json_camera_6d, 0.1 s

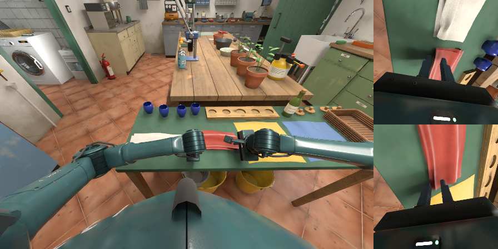R 226 104 560, -1 26 97, -2 -97 26, 24. L 21 106 558, 0 26 97, -2 -96 26, 24. Base. Head 0 45. Camera 1297, 0 -71 -71
{"right": {"position": [0.226, 0.104, 0.560], "rotation": [-1.000, 0.020, -0.016, -0.023, -0.966, 0.258], "gripper": 0.024}, "left": {"position": [0.021, 0.106, 0.558], "rotation": [-1.000, 0.021, -0.004, -0.022, -0.965, 0.261], "gripper": 0.024}, "base": [0.000, 0.000, 0.000], "head": [0.000, 0.785]}

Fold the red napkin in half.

{"right": {"position": [0.226, 0.101, 0.544], "rotation": [-1.000, 0.020, -0.016, -0.024, -0.966, 0.258], "gripper": 0.024}, "left": {"position": [0.021, 0.103, 0.543], "rotation": [-1.000, 0.021, -0.004, -0.022, -0.965, 0.261], "gripper": 0.024}, "base": [0.000, 0.000, 0.000], "head": [0.002, 0.783]}
